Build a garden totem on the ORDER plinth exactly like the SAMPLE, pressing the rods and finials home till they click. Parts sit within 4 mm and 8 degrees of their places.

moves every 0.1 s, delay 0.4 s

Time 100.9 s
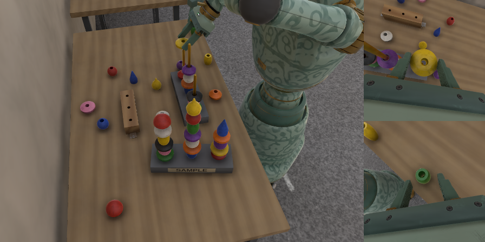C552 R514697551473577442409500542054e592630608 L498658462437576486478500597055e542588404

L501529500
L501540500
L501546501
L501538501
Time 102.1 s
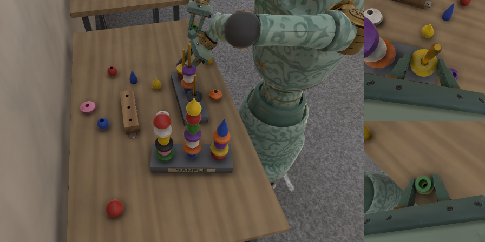C552 R512704546473577442409500542035e586634609 L498687462437576486478500598059e536608408

R492484491500501500500 L511484501501506500500
R484476483500503500500e482496504 L520478502501511500500
R476470475500504500500 L528476502500515500488
R470467470500505501500e454484507 L533479499500518500500
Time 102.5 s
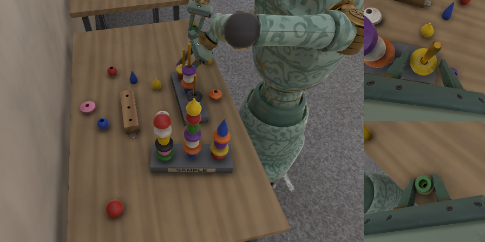C552 R512703545473577442409500542035e586633609 L499686462437576487480500598065e537607408

R467468467500505501500e442477504 L532484494500519500500
R466469463499506501500 L524491482500519500500
R468470462499507500500 L516497472500519500500
R470470463499508500500 L508502464500519499500
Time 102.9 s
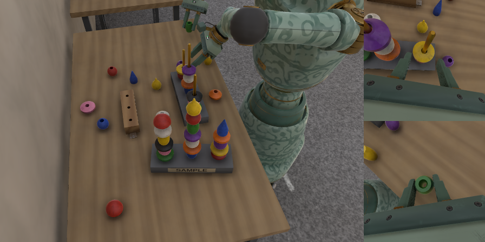C552 R503691536470577444412500547035e573629611 L510677463435576500500500600053e540600400

R473470463499508500500 L502504461500518499500
R477470463499509501500 L500504460500517500500
R481470463499509501500 L502502460500516500500
R486470462499510500500 L507499458499514500500
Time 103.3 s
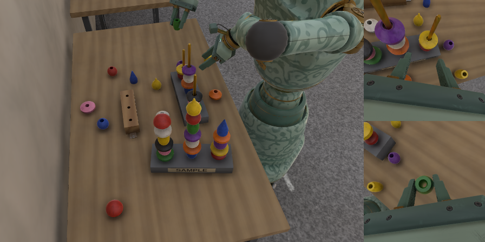C552 R491680523466577446416500554035e554624610 L517675455437576516524500597053e546600385

R490470462500511500500e455476469 L510496456499511500500e555495463
R495471460500511500500e457472466 L509497451500503500500e558509467
R500471459499511500500e461470459 L505498447500496500500e559518470
R506472458499512500500 L502498450500494500500e553519478
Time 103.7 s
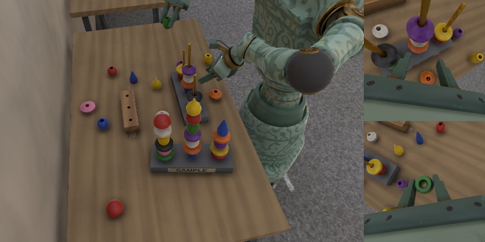C552 R481667506458577451424500565035e528616600 L518676436444577531549500587053e569601358

R511473458500512500500 L501496459e545516485
R516474456500513500500 L501496471e531511492
R520475454499513500500 L502496480499502500500e523509495
R524477455499513500500 L502497490
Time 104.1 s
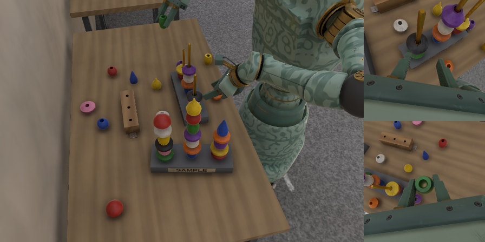C552 R480656491452577458434500575035e515607588 L520675417444577532549499587053e588604348

R525478455499513500500 L501498497
R527479456499513499500
R528480456500512499500
R527483457500511500500
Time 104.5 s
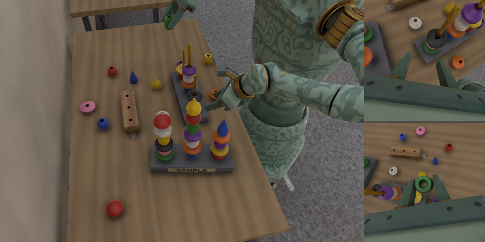C552 R487645471443576469452500587035e502585556 L521673406444577532549500587053e604610343

R524487460500511500500
R516493469499508500500
R509498479499505500500
R504500490 L500500501
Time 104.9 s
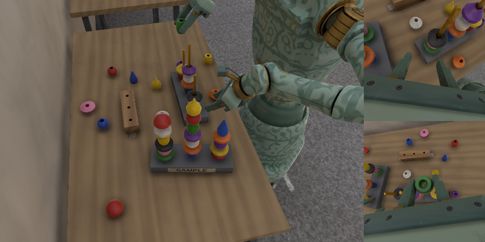C552 R497637455439577479467500594035e506573533 L521673406444577531549500587053e604610343

R502500497500501500500
hold
R500499501
hold
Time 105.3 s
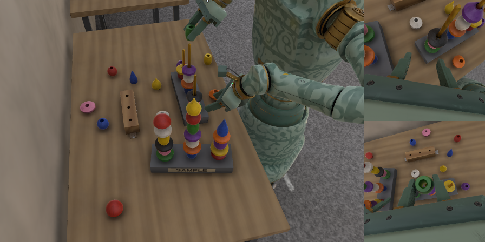C552 R502635443437576486477500597035e515566513 L521673406444577531549500587053e604610343

hold
R498502501500500498500
R496505502501500496500
R496507501
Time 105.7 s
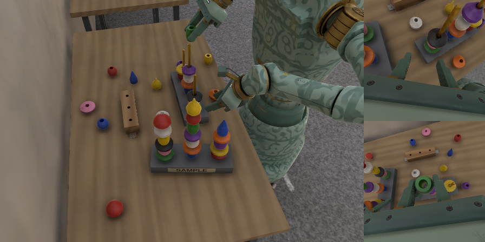C552 R502635443437576486478500598035e515566513 L521673406444577531549500587053e604610343

R499508501
R501511500
R501514500
R500522501
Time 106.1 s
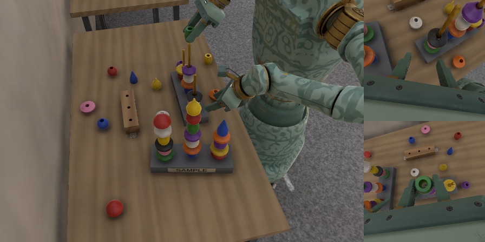C552 R501636443440579486478500598035e514567514 L521673406444577531549500587053e604610343

R501530501
R501538500
R501541500e490524485
R501532501
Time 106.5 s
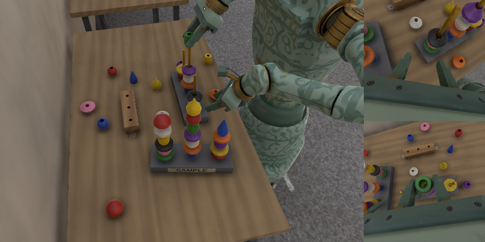C552 R501643443440579486478500598035e512571512 L521673406444577531549500587053e604610343

R501519501
R501509501
R501506501500500500510
R500503500
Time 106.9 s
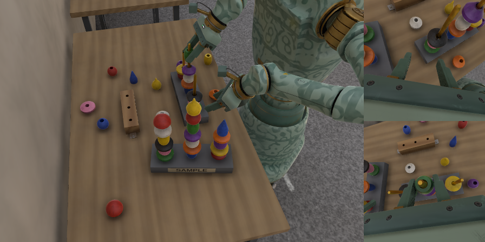C552 R501659443440579487478500598035e508579506 L521673406444577531549500587053e604610343

hold
hold
R501498501 L501500502
R503491501500498500500 L501501509500502500500
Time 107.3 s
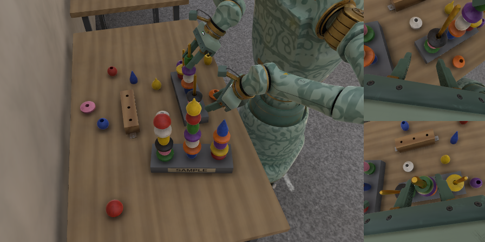C552 R501662443440579487478500598045e508581505 L521673406444577531549500587053e604610343

R506484501500495500500 L502503519500504500500
R507478502499492500500 L503504533500507500500
R505477503499490501500 L503506545500509500500
R493480500500489501500 L504507553500510500500
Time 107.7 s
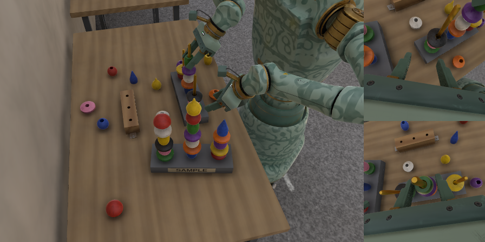C552 R501662443440579486478500597045e508581505 L521673406444577532549500587053e604610343

R479486495500488500523 L505508556501511500500e453505516
R465493491500486500500 L505509556501512501500e452507520
R456497488499485501500 L506509556500511501500
R454500488499485501500 L506511556500511500500
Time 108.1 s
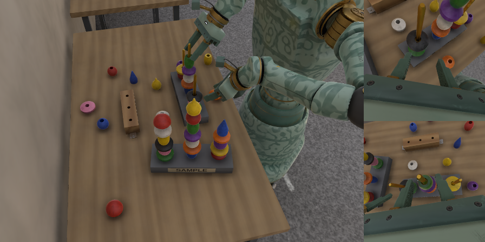C552 R502652443442578477464500593045e507577513 L522676424449577538560500580053e589612347

R456502487499485501500 L506511555501511500500
R460507487499484501500 L506513554501511500500
R465514487499482501500 L505513554500511500500
R475525488499481501500 L505513555500511500500
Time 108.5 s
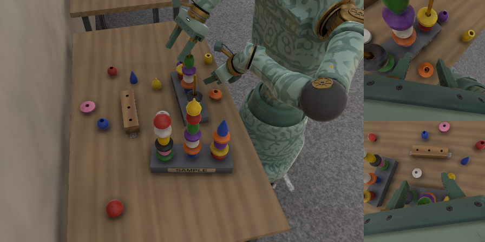C552 R486650439448578466445500584068e499587524 L524681448455577546572500569053e568616357

R484535489499481501500 L506513554500510500500e469515543
R493545488499481501500 L506514550500509500500e474514543
R497550487499482501500 L504514544500508501500e480514540
R498551488499483500500 L502513533500506501500e487513530
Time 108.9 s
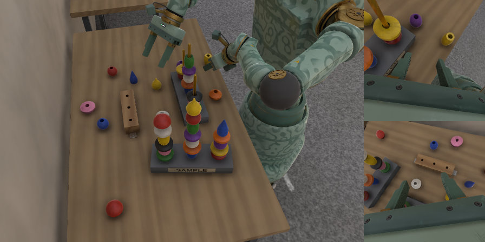C552 R472655434456578455428500570068e495597528 L526686468463577552581500559053e555622368

R497545489499484500500 L500510520e493510519
R498532491499488500500 L500506509500501500500
R498519494499492500500
R499508497499496500500
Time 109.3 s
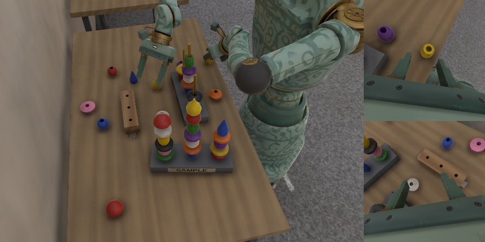C552 R469674429469577444412500548068e493613529 L528692488469577556588500548053e544628387

hold
hold
hold
hold
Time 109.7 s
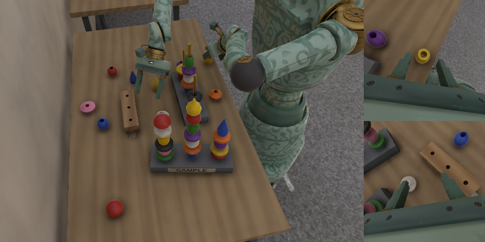C552 R467686426479577439406500534068e493624526 L528694492470577557588500547053e542631392

L496507505
L493514510
R500500500 L493519512
L494520510
L497516506
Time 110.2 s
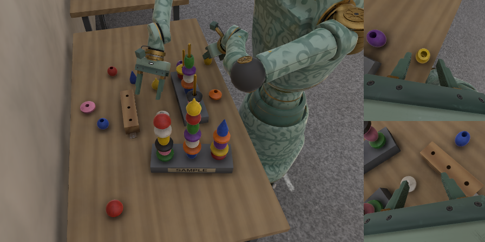C552 R467686426479576439406501534068e493624526 L527695493470577557588500547053e541632393

L499510503
L500504501
hold
hold
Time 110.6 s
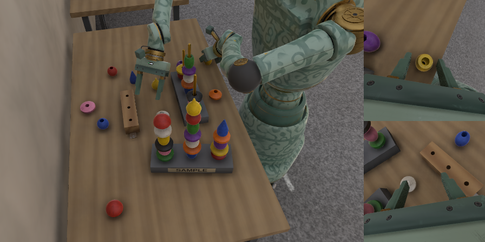C552 R467686426479576439406501534068e493624526 L524703497470577557588500547053e541638397

L500499500500500500479
hold
hold
hold
R501499500500499501500 L501498500
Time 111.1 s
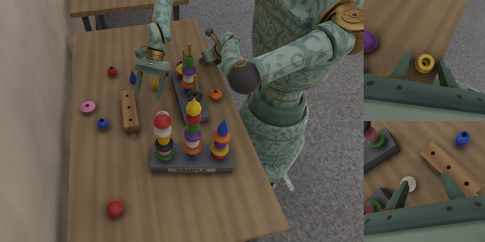C552 R467686426479576439406501534068e493624526 L524704497470577557588500547053e542639398

R502500499500497501500 L501492497
R503502499500494500500 L501484493500499500500
R505504498500490500500 L501475483500497500500
R507505497500487500500 L502468473500496500500
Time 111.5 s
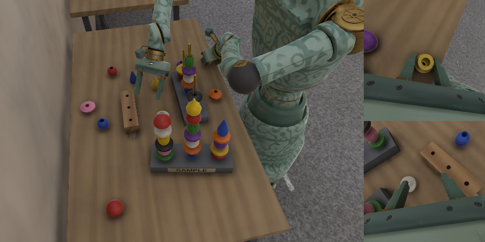C552 R467686426479576439406500533068e493624526 L524704497470577557588500547035e541639398

R508506496500485500500 L501466464500494500500e510471465
R509506496500484500500 L500467458500493500500e515469462
R509507497500483500500 L498466456500491500500e518468462
R510507497500482500500 L495466457500489500500e521468464
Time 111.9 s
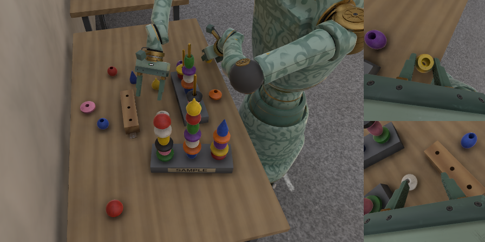C552 R468687425485576437403500523068e493625526 L524696492469577556587500549035e542634394

R509507497500482500500 L492466458500488500500
R509506497500482500500 L490466457500488500500
R509507497500482500500 L490468456500488500500
R508506498500483500500 L489469455500488500500
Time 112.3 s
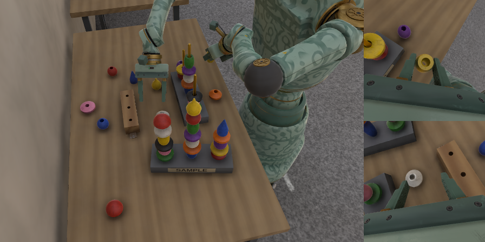C552 R472691423503577436400500496068e494633524 L524680472461577551580500560035e550619375

R508505498499484500500 L488470454500487500500
R508505498499485500500 L487471454499486500500
R507506498500489500500 L485471454499486499500
R505506497500493500500 L483471455500486500500
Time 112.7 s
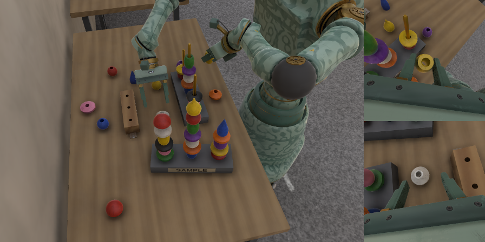C552 R475693422518577438404500473068e496637520 L520668457454576545570500572035e559610365

R503503498 L482474458500486500500
R501501500500499501500 L482479461500487500500
L484488471499490500500
L487496481499493500500
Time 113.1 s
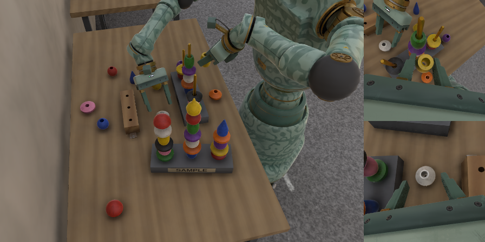C552 R478696421529576442411500455068e499641514 L515656437446577535555500584035e574600355

L493500491500496500500
L498500497
R501499500
hold
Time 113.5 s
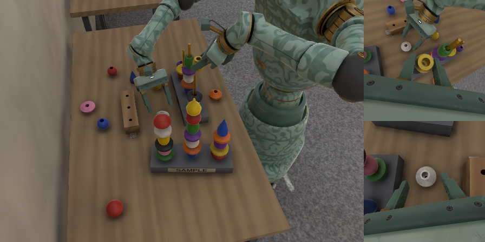C552 R478696421530576443412500453068e499641512 L508649423441577526540500592035e583597352

R501500499 L501500501
R502505495 L500505501e498499501
R504510490 L500511502
R505515489501500500500 L500514501
R506516490 L501515500
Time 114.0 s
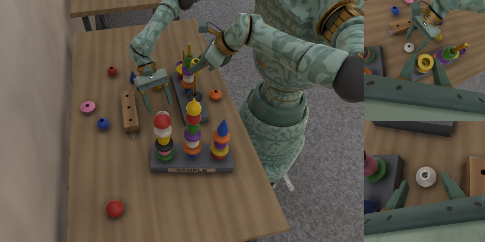C552 R478696421530576443411500454068e499641512 L507649421441577525538500592035e583597351

R504512493 L501521500
R502507497500500500478 L501529501
R501503499 L501537501
L501540501
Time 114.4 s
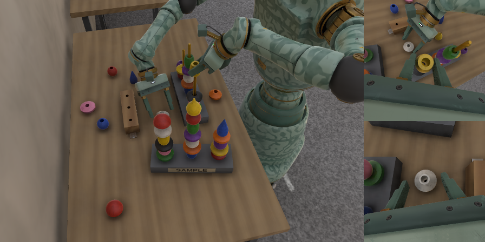C552 R479700417530577443412500453068e502643507 L506653422441577525538500592035e582598352

L502531500
L502518500
L501509500
L501506501500500500510
